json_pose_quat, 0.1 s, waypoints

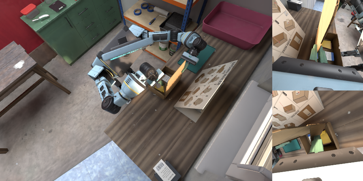R 544 -68 1009, 37 26 -89, -27 -89 -37, 0. L 602 110 993, -7 -85 -53, -99 10 -2, 6. Base. Camera 722 -455 1841, -33 27 -91, 80 58 -12
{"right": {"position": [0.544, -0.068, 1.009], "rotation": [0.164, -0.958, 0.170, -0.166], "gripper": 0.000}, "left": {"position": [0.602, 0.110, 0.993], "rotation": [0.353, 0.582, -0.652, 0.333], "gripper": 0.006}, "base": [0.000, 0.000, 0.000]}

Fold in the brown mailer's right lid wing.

{"right": {"position": [0.560, -0.053, 1.009], "rotation": [0.129, -0.961, 0.085, -0.230]}, "left": {"position": [0.602, 0.109, 0.993], "rotation": [0.351, 0.584, -0.651, 0.334], "gripper": 0.000}, "base": [-0.001, 0.000, 0.000]}
